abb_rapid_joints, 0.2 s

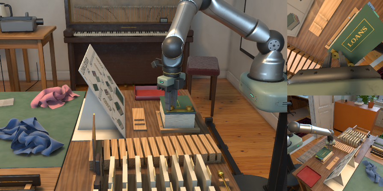R joints 6 57 59 93 -54 63 -66, 521 292 100, 0 0 -100, -72 -69 0, 22. Torso joints 524. Base. Camera 689 1434 575, -5 -93 -35, -100 6 1
MoveAbsJ [6.5,56.8,59.3,92.8,-53.7,62.9,-65.5], vmax, fine, tool0;
g_MoveTo 22.4;
Set_torso [524.4];
Set_base [0.0,0.0,0.0];

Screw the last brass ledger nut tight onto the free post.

MoveAbsJ [4.0,53.7,54.2,92.9,-48.9,59.8,-41.2], vmax, fine, tool0;
g_MoveTo 0.4;
Set_base [0.0,0.2,0.0];
